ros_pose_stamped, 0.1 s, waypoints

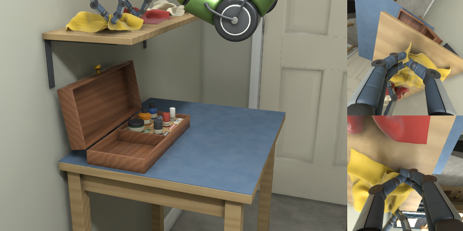R 601 66 418, 0 4 -100, -98 -18 0, 0, tips 0 -5 143, 12 -2 144, -12 3 147. L 612 210 425, 0 -26 -97, 94 33 -9, 0, tips 0 6 145, 12 -5 147, -12 -4 147. Base. Camera 92 1270 559, 30 -90 -33, -95 -31 0
right_pose: {position: {x: 0.6012, y: 0.0656, z: 0.4180}, orientation: {x: -0.768, y: 0.640, z: 0.014, w: 0.013}}
right_gripper: {position: 0.0000}
right_thumb: {thumb_x: 0.0000, thumb_y: -0.0053, thumb_z: 0.1434}
right_index: {index_x: 0.0115, index_y: -0.0020, index_z: 0.1436}
right_middle: {middle_x: -0.0115, middle_y: 0.0031, middle_z: 0.1467}
left_pose: {position: {x: 0.6123, y: 0.2102, z: 0.4249}, orientation: {x: 0.569, y: 0.812, z: -0.108, w: 0.074}}
left_gripper: {position: 0.0000}
left_thumb: {thumb_x: 0.0000, thumb_y: 0.0059, thumb_z: 0.1452}
left_index: {index_x: 0.0115, index_y: -0.0051, index_z: 0.1473}
left_middle: {middle_x: -0.0115, middle_y: -0.0043, middle_z: 0.1471}
base: {forward: 0.0000, left: 0.0000, turn_left: 0.000}

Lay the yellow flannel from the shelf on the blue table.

right_pose: {position: {x: 0.5896, y: 0.0576, z: 0.4354}, orientation: {x: -0.765, y: 0.643, z: 0.014, w: 0.013}}
right_thumb: {thumb_x: 0.0000, thumb_y: 0.0189, thumb_z: 0.1279}
right_index: {index_x: 0.0115, index_y: -0.0163, index_z: 0.1351}
right_middle: {middle_x: -0.0115, middle_y: -0.0197, middle_z: 0.1335}
left_pose: {position: {x: 0.5974, y: 0.2151, z: 0.4409}, orientation: {x: 0.567, y: 0.814, z: -0.106, w: 0.073}}
left_thumb: {thumb_x: 0.0000, thumb_y: -0.0211, thumb_z: 0.1282}
left_index: {index_x: 0.0115, index_y: 0.0190, index_z: 0.1339}
left_middle: {middle_x: -0.0115, middle_y: 0.0188, middle_z: 0.1341}
